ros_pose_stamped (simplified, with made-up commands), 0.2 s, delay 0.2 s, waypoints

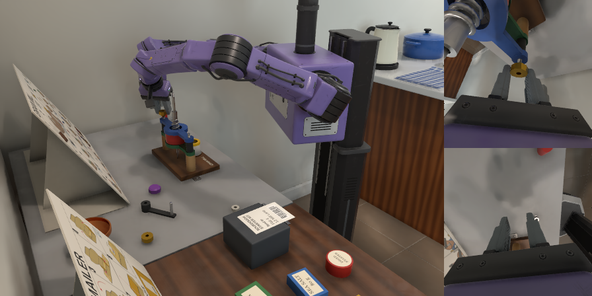R 540 -260 133, 0 0 -100, -92 -39 0, 32. L 509 -99 168, -18 -47 -86, 93 -37 1, 29. Base. Camera 489 1142 613, -13 -89 -44, -99 16 -2
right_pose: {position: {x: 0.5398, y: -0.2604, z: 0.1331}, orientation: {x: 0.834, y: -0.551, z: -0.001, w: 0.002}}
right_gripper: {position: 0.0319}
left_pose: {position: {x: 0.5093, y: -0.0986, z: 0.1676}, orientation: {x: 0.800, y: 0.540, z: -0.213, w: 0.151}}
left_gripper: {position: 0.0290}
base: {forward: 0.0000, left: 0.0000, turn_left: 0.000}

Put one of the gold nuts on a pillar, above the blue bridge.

right_pose: {position: {x: 0.5402, y: -0.2596, z: 0.1329}, orientation: {x: 0.834, y: -0.551, z: -0.001, w: 0.003}}
left_pose: {position: {x: 0.5086, y: -0.0983, z: 0.1615}, orientation: {x: 0.800, y: 0.542, z: -0.214, w: 0.146}}
left_gripper: {position: 0.0192}
base: {forward: 0.0000, left: 0.0000, turn_left: -0.001}
